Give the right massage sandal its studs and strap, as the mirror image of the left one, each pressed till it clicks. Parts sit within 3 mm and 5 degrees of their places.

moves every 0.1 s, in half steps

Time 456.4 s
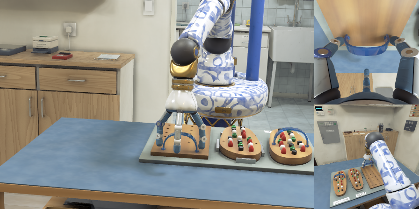C514 R516598564498598483579491440119t500436649i558533648m438536647e548502642

Ri494497501
Rt500504500i494497501
Rt500505500i494496501
Rt500507501
Rt500508501
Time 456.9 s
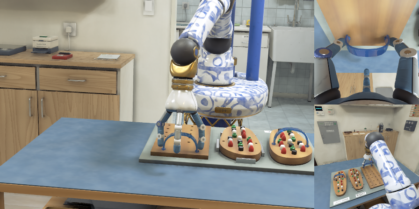C514 R516598564497598483579491440115t500440649i555533649m438536647e548502642

Rt500509501
hold
hold
R501498502
R500494503
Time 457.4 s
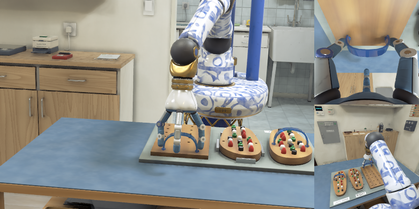C514 R516598564497598483579492440114t500441649i554533649m438536647e548501642

R500486503e507494502
R500476500
R503460500
R508448504
R534454513
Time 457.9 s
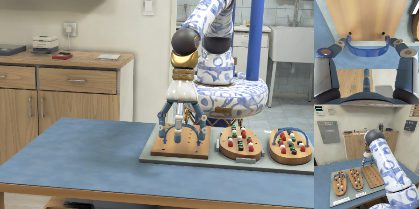C514 R517590565497598482579491440114t500442650i555535649m438536647e550497644

R565468524
R588484530
R598494535
R602500537
R602500537e558472532
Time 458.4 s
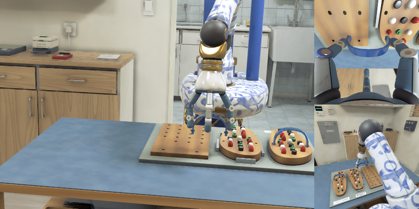C514 R539586573497598482579491440114t500442650i555535649m438536647e563486652

R598500532e556478529
R591502530e548482525
R566512523e534490516
R543522516e521502503
R521522506e509506498
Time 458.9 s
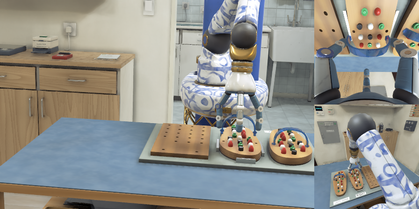C514 R559588580497598482579491440114t500442650i555535649m438536647e574483658

R507516502e502506496
R498510501e499504496
Re500502497
hold
R500500500
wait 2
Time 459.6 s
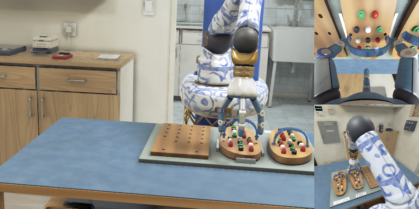C514 R560591580497598483579491440114t500442650i555535649m438536647e574484657

R501504502497498500500
R501508504494498502500
R501508504
R501504502
R500502500
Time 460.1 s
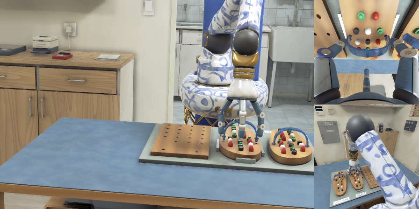C514 R560592580497598480580491440114t500442650i555535649m438536647e575483657

hold
R500500500
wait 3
R500502500500502500500
R500506500
R500508500
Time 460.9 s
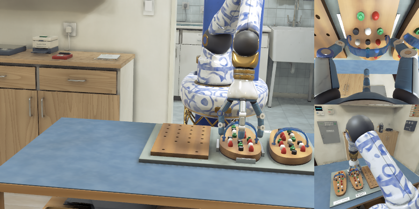C514 R560593580496598480579491440114t500442650i555535649m438536647e575484657

R498508501
R500510500
R500508500
R500504500
hold
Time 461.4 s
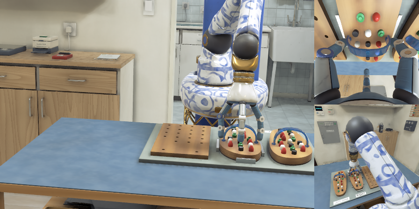C514 R560595580496598480579491440114t500442650i555535649m438536647e575484656

hold
Rt500500501i503501500
Rt500501501i503502500
Ri503502500
Rt500501501i503502500
Rt500499501
Rt500498500i502501500
Rt500495499i502501500
Rt500492499i502501500
Rt500493499i503501499
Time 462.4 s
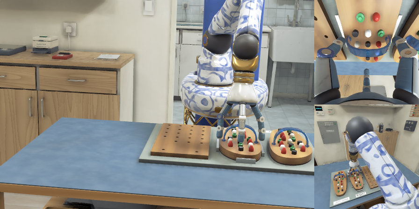C514 R560595580496598480579491440124t500435650i562539649m438536647e575484656

Rt500492498i503500499
Rt500491498
Rt500492498i502499499
R500498500t500502498i501499499m502499500
R500488500t500506499i499498499m504498500
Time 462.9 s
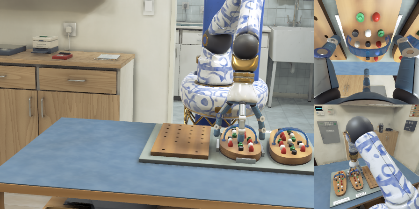C514 R560595580496598480579491440129t500428647i564538647m439535647e575484656

R500472500i498498499m504498500
R498452501i497498500m504498500
R501440504t500501500i496498500m504497500
R504446517512500498500i496498500m504497500
R508462528523500496500t500502500i496498500m504497500
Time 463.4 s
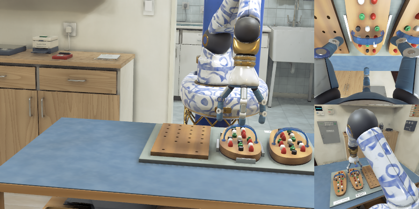C514 R560582583497599485579493439117t500433647i559534647m445532647e574480661

R508482528527500495500t500503499i496498500m505498500
R505494522527500495500i496498500m505498500
R503500513t500503500i496498500m505498500
R501502504507500499500t500503500i496497500m504497500
Rt500504500i496497500m504497500
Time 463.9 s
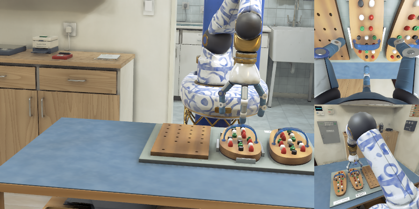C514 R561581587500600500579500439104t500437647i554531647m451528646e573482659

Rt500504500i496497500m504497500
Rt500504500i496498500m505498500
R500498500t500504500i496498500m505498500
Rt500504500i496498500m505498500
Rt500504500i496498500m504497500
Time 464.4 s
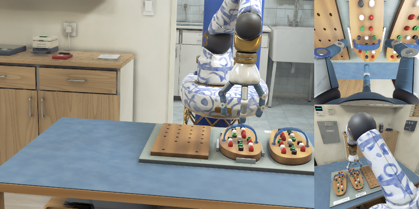C514 R561581587500600500579500439091t500444647i548528647m458525646e573482658

Rt500504500i496498500m504497500
Rt500504500i496497500m504497500
Rt500503500i496497500m504497500
Rt500504500i496497500m504498500
R500500500t500505500i496498500m504498500
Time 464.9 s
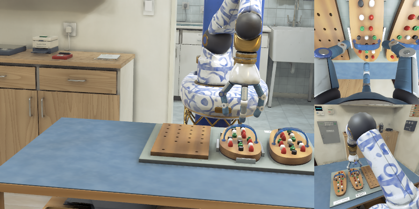C514 R561581587500600500579500439078t500449647i542524647m463521647e573482658

R500502500t500505500i495498500m504498500
Rt500505500i495498500m504498500
Rt500505500i496498500m504498500
Rt500505500i496497500m504498500
R500500500t500505500i496497500m504497500
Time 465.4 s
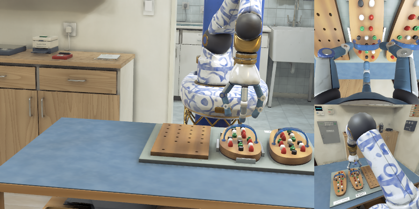C514 R561581587500600500579500439064t500457647i536521647m469518647e573482658

Rt500505500i496497500m504497500
R500502500t500505500i495498500m504497500
Rt500505500i495498500m504498500
Rt500505500i495498500m504498500
Rt500505500i496497500m504498500
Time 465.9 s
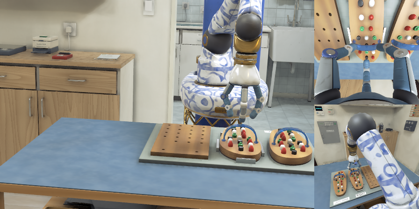C514 R561582587500600500579500439050t500465647i530518647m474515647e573482658

R500500500t500505500i496497500m504498500
Rt500505500i496497500m504498500
R500502500t500505500i495497500m504498500
Rt500505500i495498500m504498500
Rt500505500i495498500m504498500
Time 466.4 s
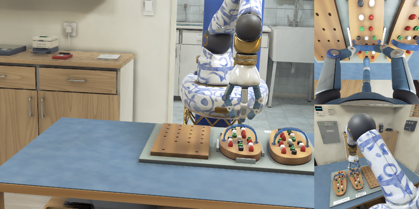C514 R562582587500600500579500439035t500473647i523514647m480512647e574482658

Rt500505500i495497500m504498500
R498500501t500505500i496497500m504497500
Rt500505500i496497500m504497500
R500500500t500505500i495497500m504497500
R500502500t500505500i495497500m505498500
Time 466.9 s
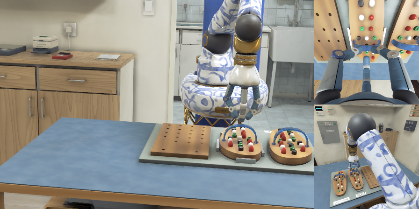C514 R561582587500600500579500439021t500481647i517510647m486508647e573482658

Rt500505500i495497500m505498500
Rt500505500i495497500m505498500
R500500500t500505500i495497500m505497500
Rt500505500i495497500m505497500
Rt500505500i495497500m505497500
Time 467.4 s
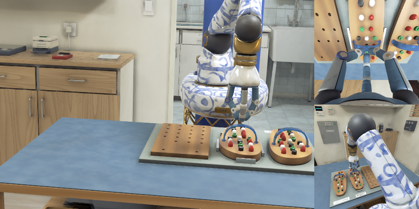C514 R561583587500600500579500439005t500488647i510506647m493505647e573482658

R500500500t500505500i495497499m505497499
R500502500t500505500i495497499
Rt500505500i495498499
Rt500503499i495498498m505497498
Rt500505497i493496496m507496496
R500500500
R500502500
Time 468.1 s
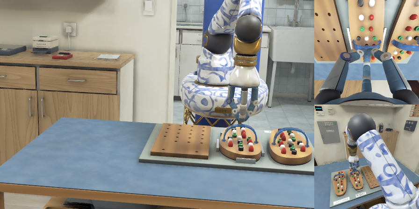C514 R561583587500600500579500439000t500492647i507504647m494503647e574482658

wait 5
R500500500
Rt500504498i494497497m506496497
hold
hold
R500512500
R500526500
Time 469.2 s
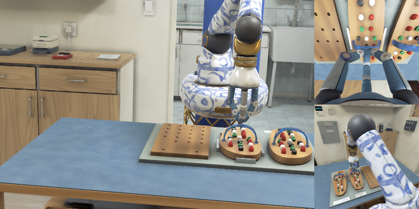C514 R562584587500600500579500439000t500492647i507504647m494503648e574483657

R500536500i495497497
R500538503m505497497e508516488
R500540503t500506497i492496496m507496496
R500534503t500510495i487493493m512493493
R501514502t500512494i484491491m515491491
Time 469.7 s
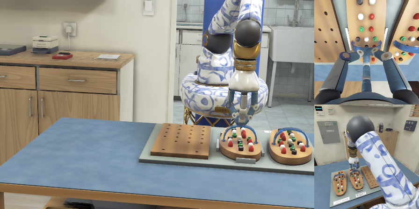C514 R561586587500600499579500439000t500492646i507503646m495503646e574484656

R500492503
R500484503t500512494i484492491m516491491
R500482503m516491490
R500490500
R502494499
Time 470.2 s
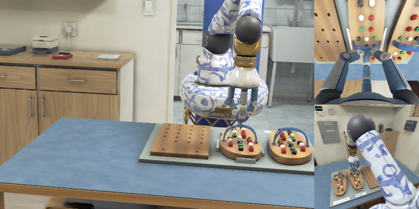C514 R561584587500600500579500439000t500493647i506503647m495503647e574483658

hold
hold
hold
R498484501t500509496i488494493m512493493
R495466507t500501498i496498496m504498496
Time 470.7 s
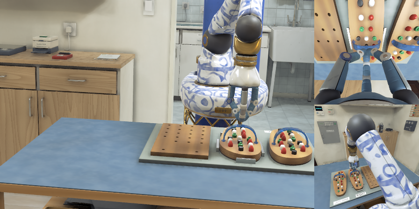C514 R562582587500600500579500439000t500492647i506503647m495503647e574482658

R483450523500508500500t500487500i510506499m489506499
R468444540500516500500t500478499i520512499m479512499
R451454557500520500500t500479500m479512500
R442474570500520500500t500488500m486508501
R437486577500520500500
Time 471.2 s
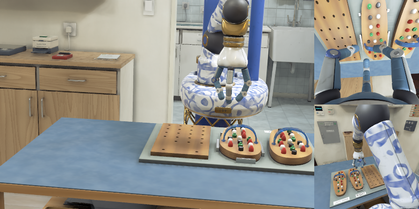C514 R552571598500600499570499429041t500470646i524513646m475514646e570472670

R437490580503520500500e482466550
R437492580503520500500m500501500
R437492577501520502500
R435492578501522502500
R435492578503522500500
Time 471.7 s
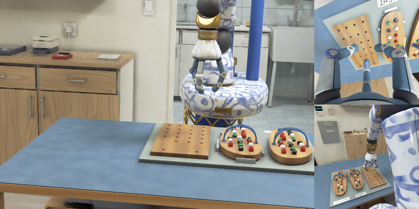C514 R535569619500600499556499417045t500469647i526515646m474515647e563464684

R437492577503520500500
R438492576501520502500
R445492568500520500500
R454494554500520500500
R469496537
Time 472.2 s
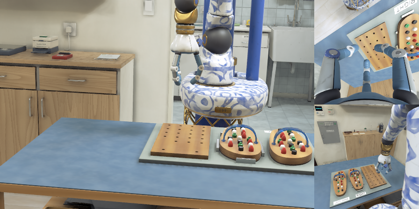C514 R521567638501600499540499408045t500469647i527515646m474515647e556459696

R481496524
R490498513
hold
hold
hold
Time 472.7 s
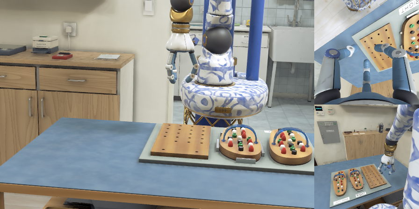C514 R518566641500600499538499408045t500469647i527515646m474515647e555459698

hold
hold
hold
hold
hold
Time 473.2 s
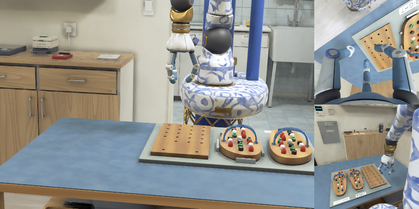C514 R518566641500600499539499408045t500469647i527515646m474515647e555459698

done
